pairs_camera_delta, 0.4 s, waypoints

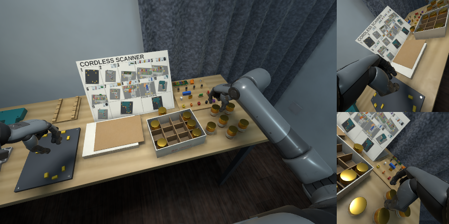R 224 -34 702, 0 68 74, -43 -66 61, 29, tips 17 15 123, 26 78 125, 6 44 75, -13 40 67. L -390 110 504, 0 69 73, -29 69 -66, 20, tips 16 -29 123, 25 -65 125, 6 -65 125, -13 -40 67. Base. Camera 612, 0 -67 -74

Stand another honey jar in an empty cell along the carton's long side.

R: position x=+103 y=-18 z=+60 rotation rx=+0.2 ry=+6.4 rz=+6.3 grip=-1 thumb thumb_x=+0 thumb_y=+0 thumb_z=+0 index index_x=+0 index_y=+0 index_z=+0 middle middle_x=+0 middle_y=+0 middle_z=+0 ring ring_x=+0 ring_y=+0 ring_z=+0 | L: position x=+0 y=+0 z=+0 grip=-1 thumb thumb_x=+0 thumb_y=+0 thumb_z=+0 index index_x=+0 index_y=+0 index_z=+0 middle middle_x=+0 middle_y=+0 middle_z=+0 ring ring_x=+0 ring_y=+0 ring_z=+0 | base forward=+0 left=+0 turn_left=+0.0
